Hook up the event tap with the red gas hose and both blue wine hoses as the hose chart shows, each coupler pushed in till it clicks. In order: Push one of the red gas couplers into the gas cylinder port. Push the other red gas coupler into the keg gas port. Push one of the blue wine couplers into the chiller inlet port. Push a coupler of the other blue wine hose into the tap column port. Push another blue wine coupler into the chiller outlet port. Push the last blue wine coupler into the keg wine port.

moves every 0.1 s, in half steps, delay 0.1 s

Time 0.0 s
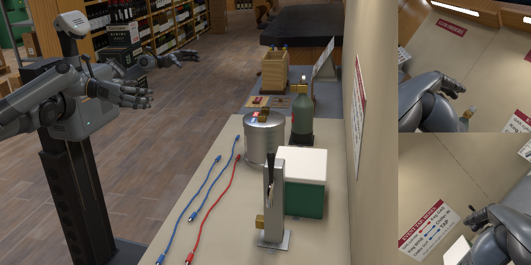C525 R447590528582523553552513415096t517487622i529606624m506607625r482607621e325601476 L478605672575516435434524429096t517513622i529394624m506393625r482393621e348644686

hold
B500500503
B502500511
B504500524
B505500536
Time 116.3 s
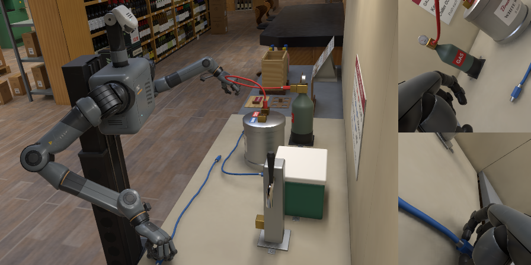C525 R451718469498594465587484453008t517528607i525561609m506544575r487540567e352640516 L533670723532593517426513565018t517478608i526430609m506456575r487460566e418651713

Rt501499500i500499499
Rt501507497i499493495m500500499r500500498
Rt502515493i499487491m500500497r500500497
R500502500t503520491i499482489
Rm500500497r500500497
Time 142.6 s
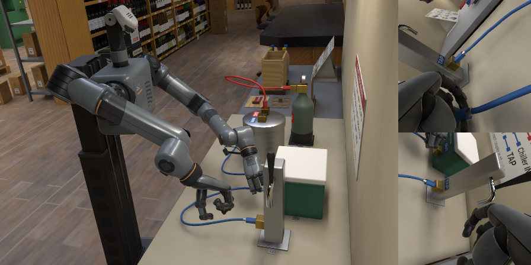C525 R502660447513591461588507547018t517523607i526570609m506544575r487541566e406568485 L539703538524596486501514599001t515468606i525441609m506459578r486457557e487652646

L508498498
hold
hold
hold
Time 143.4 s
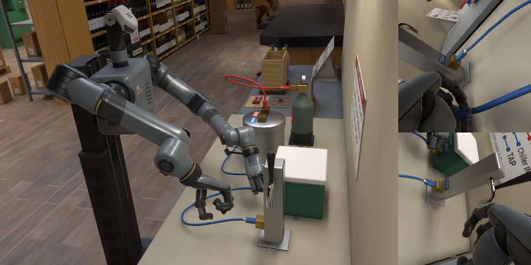C525 R502660447513591461588507547018t517523607i526570609m506544575r487540566e406568485 L540703538524596486501514599001t515468606i525441609m506459578r486457557e487652645

L506498500
hold
hold
Lt503498501i500507496m500497497r500503510
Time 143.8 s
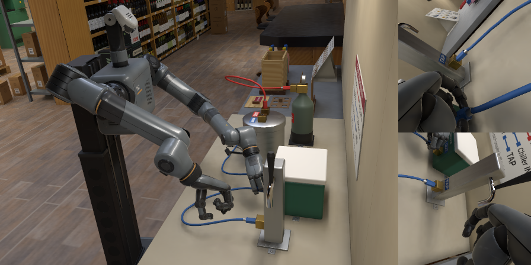C525 R502660447513591461588507547018t517523607i526570609m506544575r487540566e406568485 L540703538524596486502514599001t515468606i525441609m506459578r486457557e488652645

L506500500t503490497i499510494m500498496r500502508
L512500497t505482493i499517490m500500495r500501504
L516498497t505478490i499519487m500500497r500500497
L520498497m500500497r500500497
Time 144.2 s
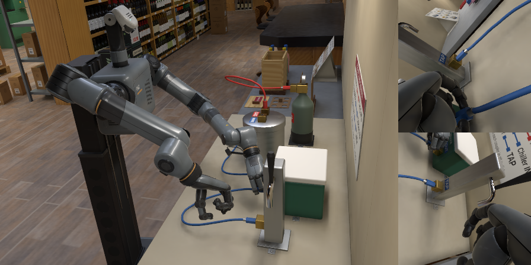C525 R501660447513591461588507547018t517523607i526570609m506544575r487540566e406568485 L541703537524596486502514599002t516468606i525441609m506458573r487459563e488651644

L524498497m500500497r500500497
L528498495m500500497r500500497
L526498495
L524498495t504480491m500500497r500499497
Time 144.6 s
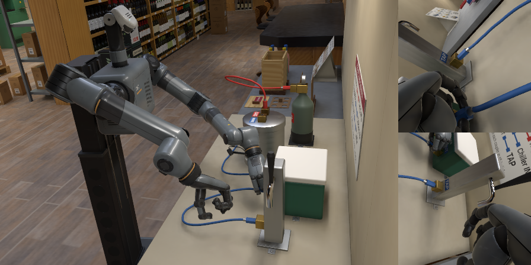C525 R501660447513591461588507547018t517523607i526570609m506544575r487540566e406568485 L542703537524596486502514599002t516468606i525441609m506457570r487459559e488650643

L526498495
Lm500500497
hold
Lm500499497r500499499
hold
L522498497
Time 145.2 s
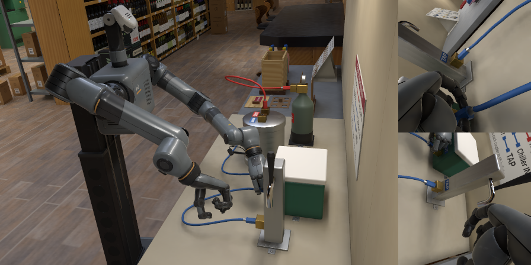C525 R501660448514591461588507547018t517523607i526570609m506544575r487540566e406568485 L542703537524596486502514599003t517469606i525441609m506457565r486458556e488650642

L512498499m500499499
L502500504
L496500504
L492500504
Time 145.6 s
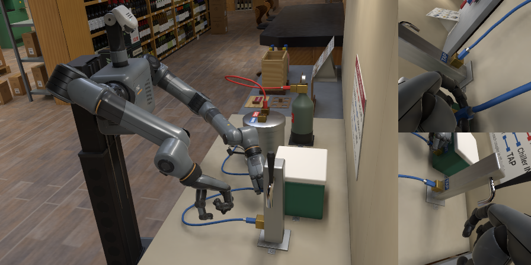C525 R502660447513591461588507547018t517523607i526570609m506544575r487540566e406568484 L542703537525596486501514599003t516468606i525441610m506456564r486457556e488651644

hold
hold
hold
L498498500500500500500
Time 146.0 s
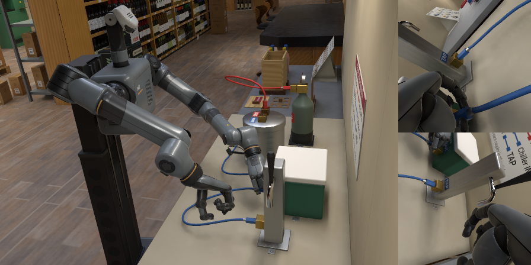C525 R502660447513591461588507547018t517523607i526570609m506544575r487540566e407568485 L542703538525596486501514599002t515467606i525441610m506456564r486457556e488651645

hold
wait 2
Lt504488495i499513492
Lt501498499i500503499
Lt500501500i500499500
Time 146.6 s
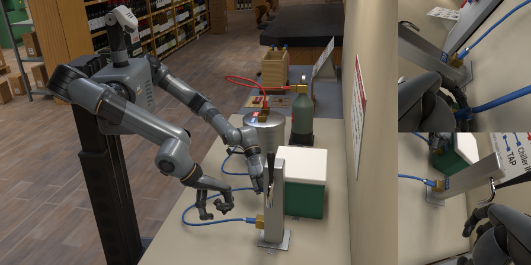C525 R502660447513591461588507547018t517523607i526570609m506544575r487540566e406568485 L542703538524596486501514599003t515467606i525440610m506456564r486457556e488651645

Lt500501500i500499500
Lt500502500i500498500
Lt500502500i500498500
Lt501508501i501491499m500501503r500501503
Lt503510500i501491498m500500506r500501505
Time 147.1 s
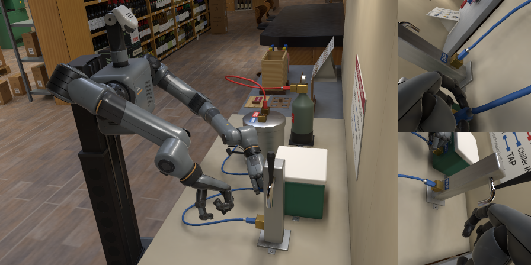C525 R502660447513591461588507547018t517523607i526570609m506544575r487540566e406568485 L541703537524596486501514599007t514471606i525438610m506456564r486457556e488651645

Lt503508501i501493499m500499507r500500506
Lt502502500m500500506r500501505
L496494506m500500505r500501505
L487476517t500498500m500501504r500501504
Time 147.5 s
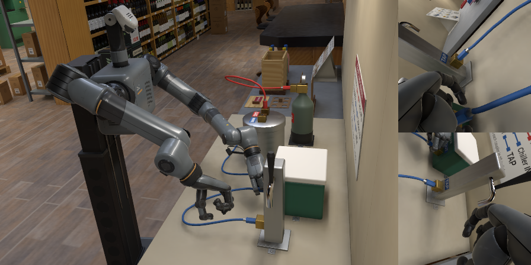C525 R502660447513591461588507547018t517523607i526570609m506544575r487540566e406568485 L541703537524596486501514599020t517479607i526429609m506455571r487458562e488651645

L474464535r500501503
L463464564
L458470586500496496500
L456482596497488488500
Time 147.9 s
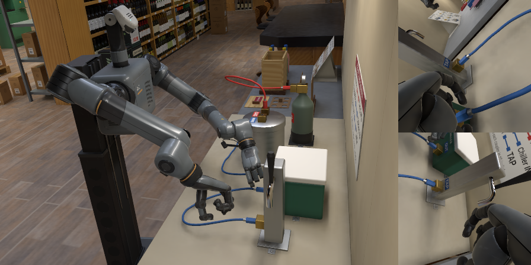C525 R502660447513591461588507547018t517523607i526570609m506544575r487540566e406568484 L535696548526596486501514599018t517477607i526429609m506456575r487460566e485655661

L460492600493480484500
L464498602493476482500
L466502602493476482500i500501500
L472504601491474482500
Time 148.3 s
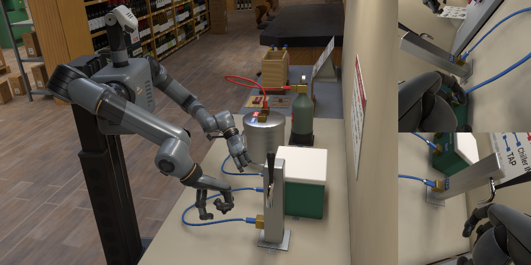C525 R502660447513591461588507547018t517523607i526570609m506544575r487540566e406568484 L528693567537592486489519598018t517477607i526429609m506456575r487460566e472662678

L476508603489472482500
L481508605489470484500
L485510607489468486500
L489510607489468488500
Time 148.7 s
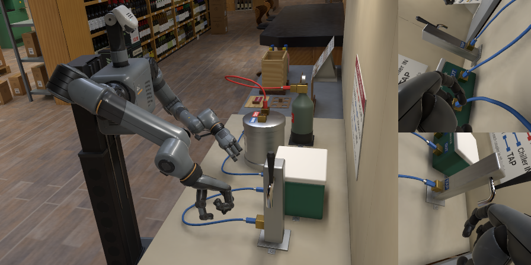C525 R502660447513591461588507547018t517523607i526570609m506544575r487540566e406568484 L523694590551585488472529592017t517477607i526430609m506456575r487460566e447667693

L493512606492468492500
L497512606492466496500
L501510606490466498500
L505510606492466500500
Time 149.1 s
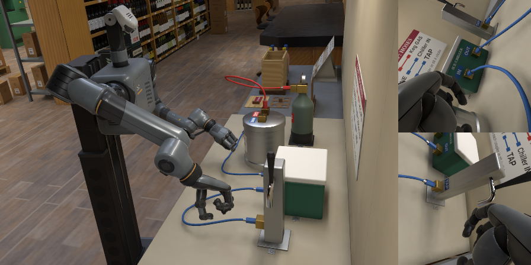C525 R502660447513591461588507547018t517523607i526570609m506544575r487540566e406568484 L521696616558582496451539578017t517477607i526430609m506456575r487460566e415665697

L509510606494466504500
L513510606494466508500
L517508605496466510500
L521508605499466512500
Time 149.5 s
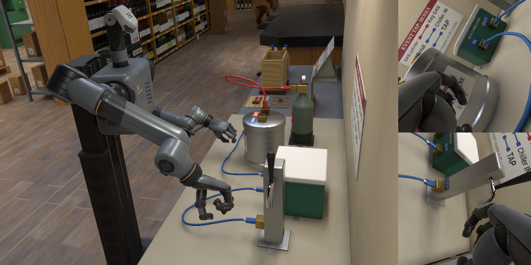C525 R502660447513591461588507547018t517523607i526570609m506544575r487540566e406568484 L523697639554584505432540561017t517477607i526430609m506456575r487460566e404663696

L525508603501468516500
L529506603501470516500
L532506601503472516500
L534506601505472518500
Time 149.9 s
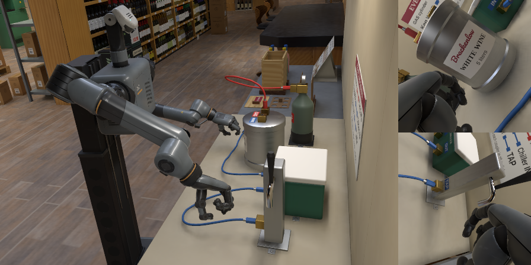C525 R502660447513591461588507547018t517523607i526570609m506544575r487540566e406568485 L528699662542590516416532543017t517477607i526430609m506456575r487460566e407661701

L538504598507474518500
L542504598507478518500
L544504592505482514500
L540504580502490508500
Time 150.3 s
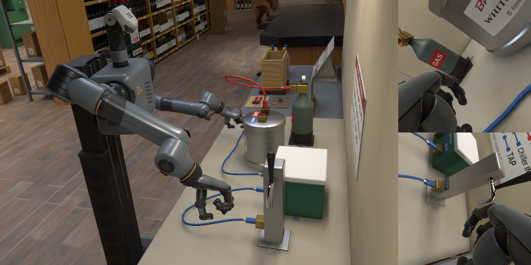C525 R502660447513591461588507547018t517523607i526570609m506544575r487540566e406568485 L535700682527593525407520530017t517477607i526430609m506456575r487460566e414658706

L533504565
L524506545
L515506527
L507504514
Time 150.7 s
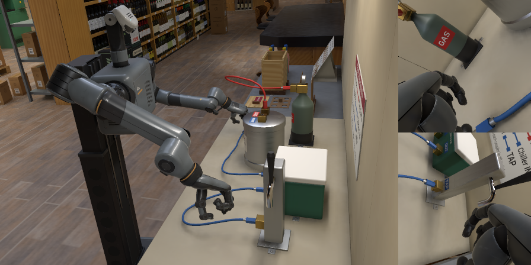C525 R502660447513591461588507547018t517523607i526570609m506544575r487540566e406568485 L542702697523594526405516526017t517477607i526430609m506456575r487460566e422655710

hold
hold
L504524496502500498500
L508550494
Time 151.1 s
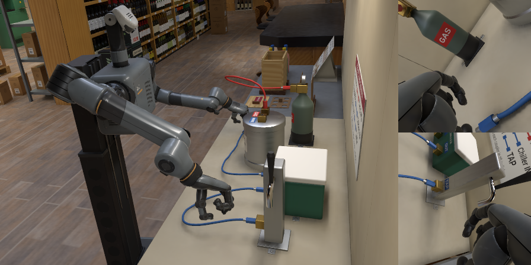C525 R502660447513591461588507547018t517523607i526570609m506544575r487540566e406568485 L543703698523594527405516526017t517477607i526430609m506456575r487460566e422656709

L506560496
L502556500
L500542500
L498524498
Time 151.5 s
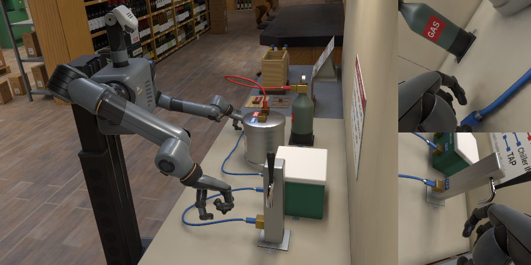C525 R502660447513591461588507547018t517523607i526570609m506544575r487540566e406568485 L544715697523593527405516526017t517477607i526430609m506456575r487460566e423661705

L498510500
hold
hold
Lt501501501
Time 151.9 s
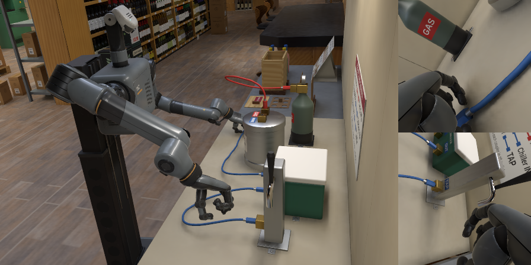C525 R502660447513591461588507547018t517523607i526570609m506544575r487540566e406568485 L544717697524593527405516526017t517477607i526430609m506456575r487460566e423661704

Lt501498501i500503500
Lt501496501i500505500
Li499505500
Lt500496500i499505500
Li499505500
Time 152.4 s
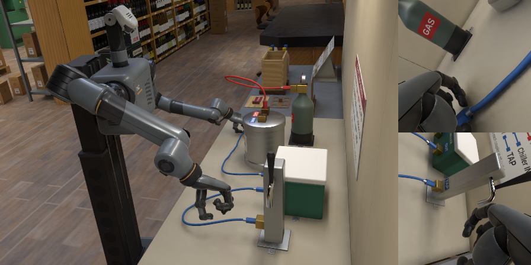C525 R502660447513591461588507547018t517523607i526570609m506544575r487540566e406568485 L544717697524593527405516526012t517474607i526434609m506456575r487460566e423661704

Lt500498500i499505500
Lt500498501i499505500
Lt501502500i500501499
L500504502t501494498i499507496m500500499r500500499
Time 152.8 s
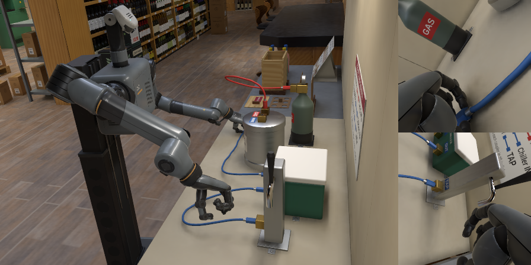C525 R502660447513591461588507547018t517523607i526570609m506544575r487540566e406568485 L544717697524593527405516526007t517472608i525440610m506456575r487460566e423661704

L500504502t502486494i499514491m500500497r500500497
Lt503480491i499518488
Li499517489m500500497r500500497
Lt504481492i498518489m500500497r500500497
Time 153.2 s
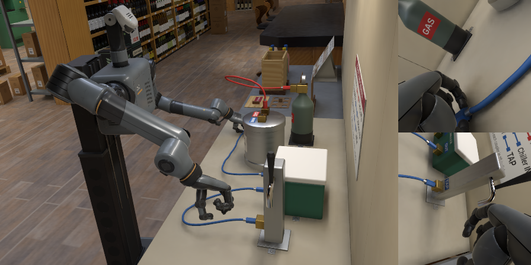C525 R502660447513591461588507547018t517523607i526570609m506544575r487540566e406568485 L544717697524593527405517526004t515469606i525441608m506456572r487460563e423661704

Lm500500497
Lt505484494i499517490m500500497r500500497
Lt506483493i499518489m500504502
Lm500501505
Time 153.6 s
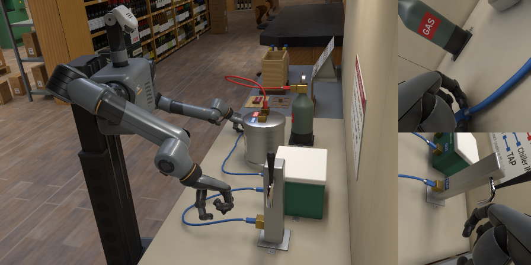C525 R502660447513591461588507547018t517523607i526570609m506544575r487540566e406568485 L544717697524593527405517526003t515468606i525441609m506456568r487460560e423661704

Lm500500506
Lm500500506
Lm500501505
Lm500502504
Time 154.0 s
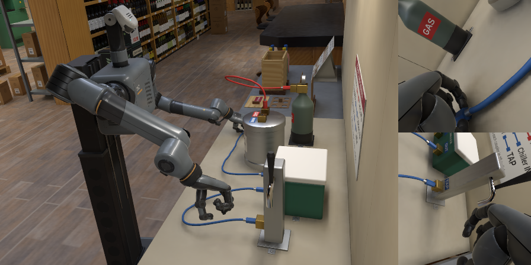C525 R502660447513591461588507547018t517523607i526570609m506544575r487540566e406568485 L544717697524593527405517526002t515468606i525441609m506459577r487460560e423661704

Lm500502504
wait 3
Lm500501504
hold
Lm500501504
